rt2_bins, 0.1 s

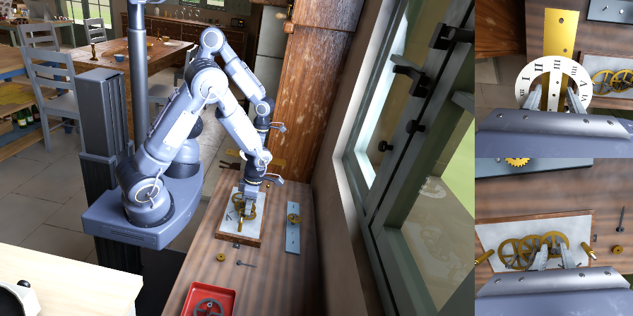R 375 -17 80, 0 0 -100, 1 -100 0, 25. L 359 249 150, -1 0 -100, 0 -100 0, 48. Base. Camera 404 -833 750, -10 86 -50, 98 18 12

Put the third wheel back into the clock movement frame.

0 130 129 138 128 128 128 197 128 128 128 128 128 128 167 128 128 128
